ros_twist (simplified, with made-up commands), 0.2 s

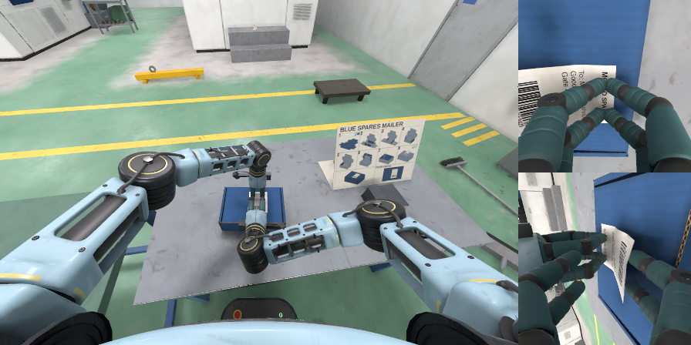R 442 6 134, 87 -4 -50, -50 1 -87, 46, tips 19 -31 131, 19 31 131, -19 30 131, -19 -30 131. L 529 6 98, 0 0 -100, 100 -1 0, 0, tips 19 7 131, 19 -5 131, -19 -6 131, -19 6 130. Base. Head 0 50. Camera 131 0 703, 64 0 -77, 0 -100 0

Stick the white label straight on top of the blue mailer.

right_twist: {linear: {x: -0.002, y: 0.001, z: 0.001}, angular: {x: 0.00, y: 0.00, z: 0.00}}
right_gripper: {position: 0.045}
right_thumb: {thumb_x: 0.000, thumb_y: 0.000, thumb_z: 0.000}
right_index: {index_x: 0.000, index_y: 0.000, index_z: 0.000}
right_middle: {middle_x: 0.000, middle_y: 0.000, middle_z: 0.000}
right_ring: {ring_x: 0.000, ring_y: 0.000, ring_z: 0.000}
left_twist: {linear: {x: 0.000, y: -0.001, z: -0.002}, angular: {x: 0.00, y: 0.00, z: 0.00}}
left_gripper: {position: 0.000}
left_thumb: {thumb_x: 0.000, thumb_y: -0.052, thumb_z: -0.031}
left_index: {index_x: 0.000, index_y: 0.082, index_z: -0.057}
left_middle: {middle_x: 0.000, middle_y: 0.079, middle_z: -0.053}
left_ring: {ring_x: 0.000, ring_y: -0.080, ring_z: -0.056}
cmd_vel: {linear: {x: 0.000, y: 0.000}, angular: {z: 0.00}}
head: {pan: 0.00, tilt: 0.00}
